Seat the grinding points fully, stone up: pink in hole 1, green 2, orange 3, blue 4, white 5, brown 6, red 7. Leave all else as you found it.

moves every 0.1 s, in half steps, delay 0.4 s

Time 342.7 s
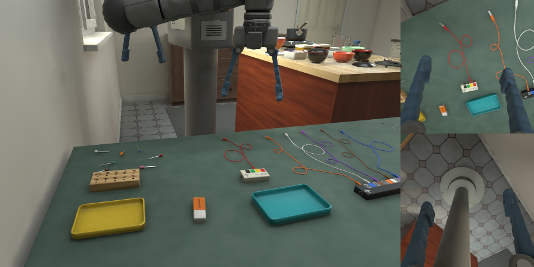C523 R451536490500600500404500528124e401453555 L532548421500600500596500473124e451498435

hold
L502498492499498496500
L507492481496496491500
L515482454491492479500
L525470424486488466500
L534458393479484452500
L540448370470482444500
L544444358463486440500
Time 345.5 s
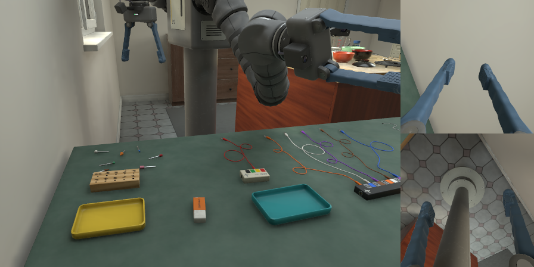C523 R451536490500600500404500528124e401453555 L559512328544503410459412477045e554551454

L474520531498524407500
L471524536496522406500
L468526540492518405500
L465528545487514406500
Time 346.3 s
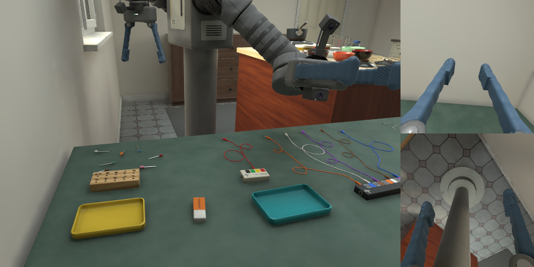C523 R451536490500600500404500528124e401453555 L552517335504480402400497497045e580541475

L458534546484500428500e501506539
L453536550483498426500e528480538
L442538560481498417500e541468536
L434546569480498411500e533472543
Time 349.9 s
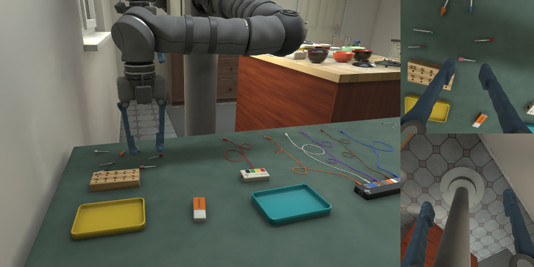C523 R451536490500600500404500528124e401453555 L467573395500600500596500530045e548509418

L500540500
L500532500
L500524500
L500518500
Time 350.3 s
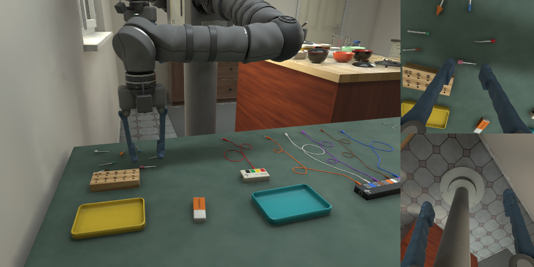C523 R451536490500600500404500528124e401453555 L468579395500600500596500528045e547512419

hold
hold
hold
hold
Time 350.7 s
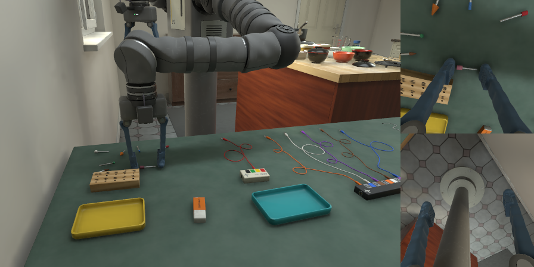C523 R451536490500600500404500528124e401453555 L467584395500600500596500528045e547517421

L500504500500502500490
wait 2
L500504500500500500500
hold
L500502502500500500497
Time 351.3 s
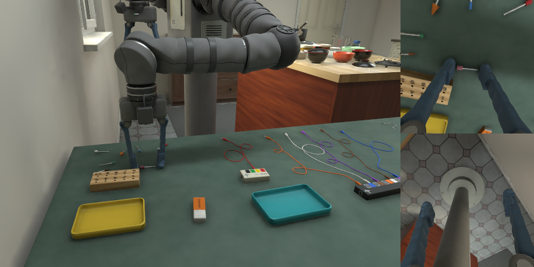C523 R451536490500600500404500528124e401453555 L467585395500600500596500528045e547517421

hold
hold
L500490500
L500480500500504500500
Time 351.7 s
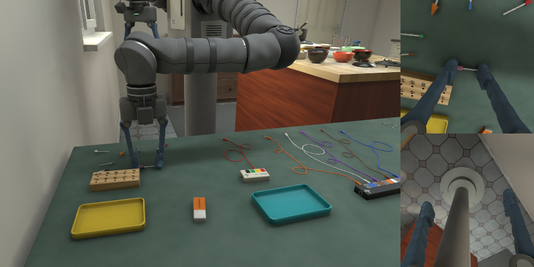C523 R451536490500600500404500528124e401453555 L467585395500600500596500527036e547517421

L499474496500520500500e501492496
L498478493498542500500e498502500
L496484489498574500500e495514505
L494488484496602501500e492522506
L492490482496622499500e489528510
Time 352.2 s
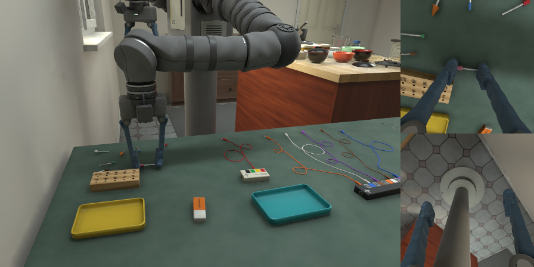C523 R451536490500600500404500528124e401453555 L467583395500600500597500526036e547516421

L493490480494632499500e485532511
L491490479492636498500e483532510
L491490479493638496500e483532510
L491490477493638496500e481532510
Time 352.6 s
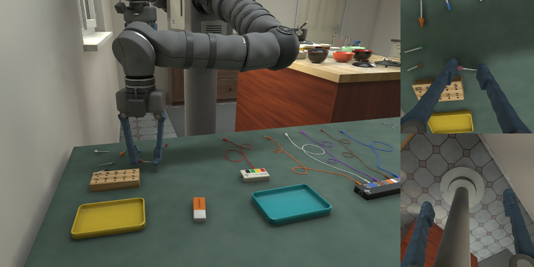C523 R451536490500600500404500528124e401453555 L467580393499600498598501482036e546518421

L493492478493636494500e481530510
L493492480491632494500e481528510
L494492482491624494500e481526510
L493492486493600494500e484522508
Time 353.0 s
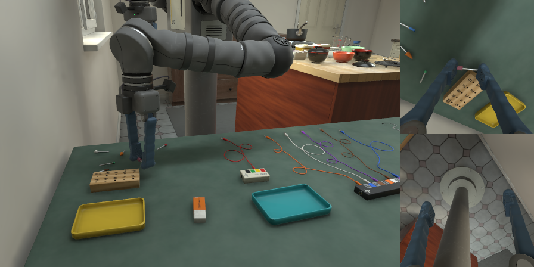C523 R451536490500600500404500528124e401453555 L465578390498600496557498418036e544523423

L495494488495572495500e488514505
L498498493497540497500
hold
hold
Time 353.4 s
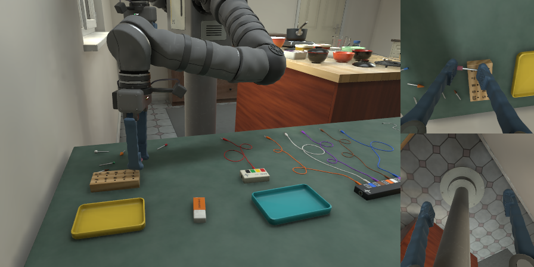C523 R451536490500600500404500528124e401453555 L464577386497600494486493401036e541528425

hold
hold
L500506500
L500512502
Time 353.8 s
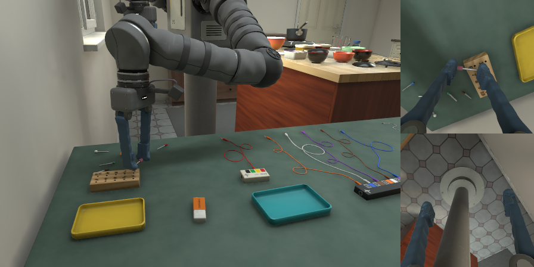C523 R451536490500600500404500528124e401453555 L463576385497600493463492408036e539530425

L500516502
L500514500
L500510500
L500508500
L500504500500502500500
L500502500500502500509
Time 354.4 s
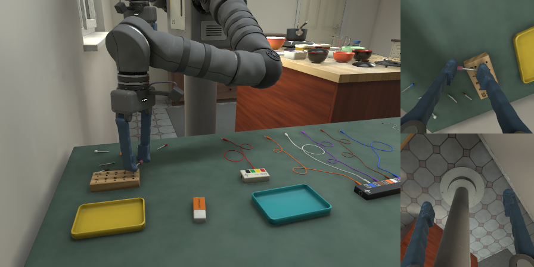C523 R451536490500600500404500528124e401453555 L463578386497600492462492408036e539531426

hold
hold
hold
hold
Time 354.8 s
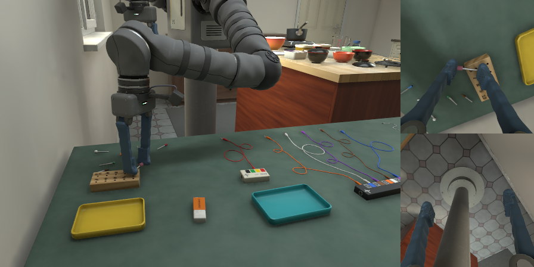C523 R451536490500600500404500528124e401453555 L463579385497600492462492408036e539532427

hold
L500486500
L500474500498502500500
L500468500493510502500
